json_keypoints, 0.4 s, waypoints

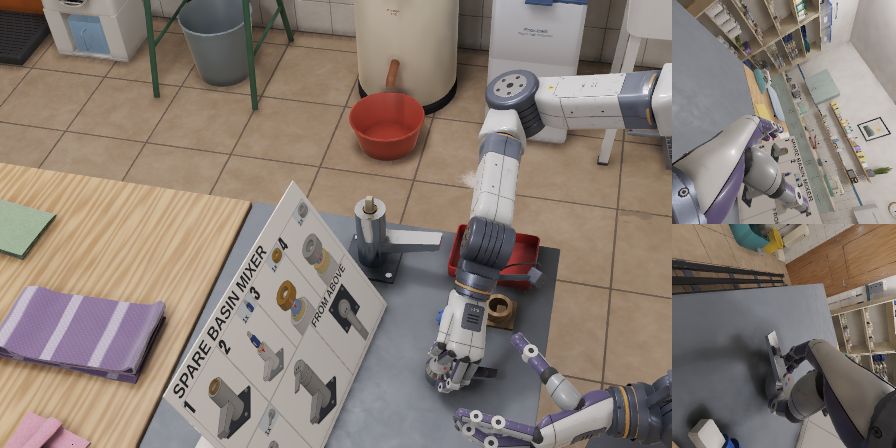R 534 6 21, 44 -2 -90, 6 100 1, 42, tips 15 18 124, 24 74 125, 6 76 126, -10 43 56, -22 42 51. L 520 233 337, 72 -67 15, -69 -70 18, 96, tips 15 12 123, 21 -106 124, 4 -106 125, -13 -107 122, -28 -104 102. Camera 685 781 1218, 0 -68 -73, -99 8 -7
{"right": {"points": [480.8, 7.8, 129.0, 532.3, -25.3, 21.2, 536.0, 36.9, 21.8], "thumb": [15.4, 17.6, 124.3], "index": [23.5, 73.8, 125.4], "middle": [6.2, 76.0, 125.5], "ring": [-10.1, 42.6, 55.9], "little": [-21.9, 41.9, 50.5]}, "left": {"points": [433.4, 314.0, 318.4, 480.2, 192.6, 347.1, 560.2, 273.9, 326.1], "thumb": [15.0, 12.0, 123.1], "index": [21.1, -105.6, 124.2], "middle": [4.0, -106.2, 125.3], "ring": [-12.6, -106.9, 121.5], "little": [-28.2, -104.4, 102.2]}}

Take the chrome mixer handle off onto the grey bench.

{"right": {"points": [481.2, 7.5, 126.8, 532.1, -32.4, 18.8, 536.7, 43.3, 19.7], "thumb": [15.4, 7.0, 124.3], "index": [23.8, 84.8, 125.2], "middle": [6.2, 86.1, 125.5], "ring": [-10.1, 42.7, 57.3], "little": [-21.7, 40.9, 52.5]}, "left": {"points": [433.3, 314.0, 318.5, 480.0, 192.5, 347.2, 560.1, 273.7, 326.2]}}
